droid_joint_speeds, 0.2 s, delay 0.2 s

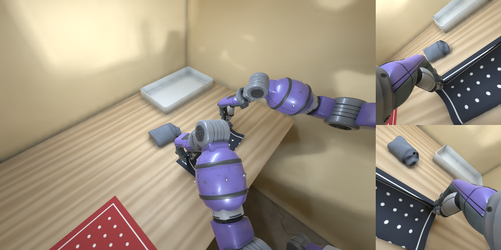R joints 77 14 -49 74 31 -76 29, 621 -45 66, -12 -2 -99, 97 21 -12, 0, tips 16 39 125, 22 50 126, 4 48 126, -12 47 121. L joints 53 20 -20 100 13 -93 32, 556 195 68, -11 -3 -99, -97 -21 11, 0, tips 14 -39 125, 21 -50 126, 4 -49 126, -13 -47 121. Torso joints 441. Base. Camera 280 409 596, 56 -41 -72, -57 -82 2

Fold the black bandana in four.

[0.28, -0.41, 0.03, -1.09, 0.16, 0.27, -0.42, 1.00, 0.000, 0.000, 0.000, 0.000, 0.000, 0.000, 0.000, 0.000, 0.000, 0.000, 0.000, 0.000, 0.22, -0.10, -0.01, -0.59, 0.10, 0.12, -0.15, 1.00, 0.000, 0.000, 0.000, 0.000, 0.000, 0.000, 0.000, 0.000, 0.000, 0.000, 0.000, 0.000, 0.000, 0.000, 0.000, 0.00]
